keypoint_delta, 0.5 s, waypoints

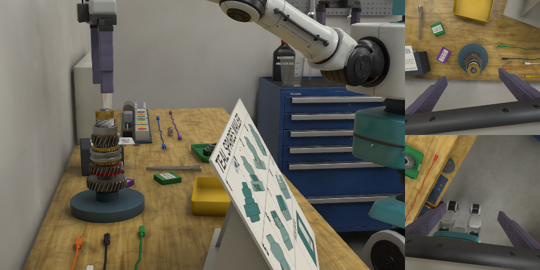R 408 112 1628, 0 100 0, 84 0 54, 128. L -206 148 1095, 0 100 0, 30 0 -95, 128. Base. Camera 426, 0 23 97, 100 -1 0

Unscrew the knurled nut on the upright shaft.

R500500500 L501553496488500537512499464 B501500500
